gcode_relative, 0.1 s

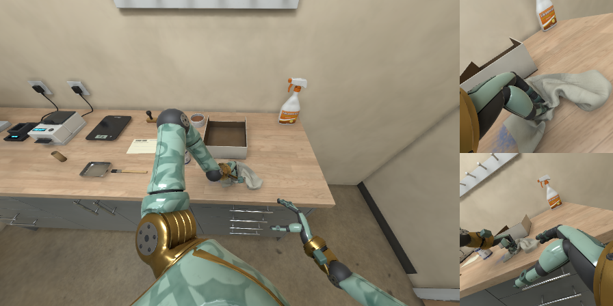R 345 85 80, -36 90 -26, 93 37 0, 81, tips 13 -10 103, 18 87 105, 3 89 105. L 380 313 14, 22 -23 -95, -77 -64 -2, 0, tips 12 -25 104, 16 -34 102, 5 -38 53. Camera 108 61 602, 44 48 -76, 73 -68 0

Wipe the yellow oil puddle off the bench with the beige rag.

T1 G91 G1 X0.2 Y-0.8 Z0.0
T2 G91 G1 X9.7 Y-9.7 Z-0.8
